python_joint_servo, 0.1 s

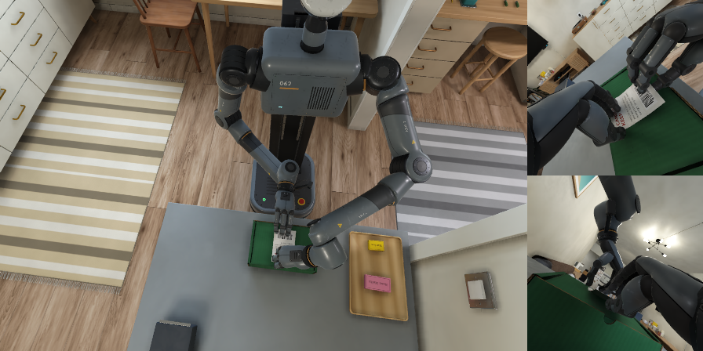R joints -8 16 -48 100 -93 -53 103, 495 -31 108, 82 -5 -57, 57 -9 82, 15, tips 17 31 124, 25 62 125, 6 62 124, -14 63 121. L joints 61 35 -63 85 89 -60 -37, 584 -16 99, 1 5 -100, -3 100 5, 30, tips 16 -24 123, 26 -71 126, 6 -71 125, -15 -70 121. Torso joints 715. Base. Camera 724 -106 1073, -41 -1 -91, -6 100 1
right.servo_j([-0.140, 0.281, -0.834, 1.748, -1.618, -0.918, 1.799])
right.gripper.move(0.015)
right.move_thumb(0.017, 0.031, 0.124)
right.move_index(0.025, 0.062, 0.125)
right.move_middle(0.006, 0.062, 0.124)
right.move_ring(-0.014, 0.063, 0.121)
left.servo_j([1.066, 0.614, -1.097, 1.475, 1.550, -1.040, -0.641])
left.gripper.move(0.030)
left.move_thumb(0.016, -0.024, 0.123)
left.move_index(0.026, -0.071, 0.126)
left.move_middle(0.006, -0.071, 0.125)
left.move_ring(-0.015, -0.070, 0.121)
torso.move(0.715)
base.move(0.000, 0.000, 0.000)

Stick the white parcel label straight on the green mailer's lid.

right.servo_j([-0.189, 0.324, -0.845, 1.809, -1.631, -0.928, 1.803])
right.gripper.move(0.030)
right.move_thumb(0.017, 0.023, 0.124)
right.move_index(0.026, 0.070, 0.125)
right.move_middle(0.006, 0.070, 0.124)
right.move_ring(-0.015, 0.070, 0.121)
left.servo_j([1.080, 0.603, -1.103, 1.479, 1.552, -1.032, -0.621])
left.gripper.move(0.037)
left.move_thumb(0.016, -0.023, 0.123)
left.move_index(0.027, -0.077, 0.126)
left.move_middle(0.006, -0.076, 0.126)
left.move_ring(-0.015, -0.071, 0.121)
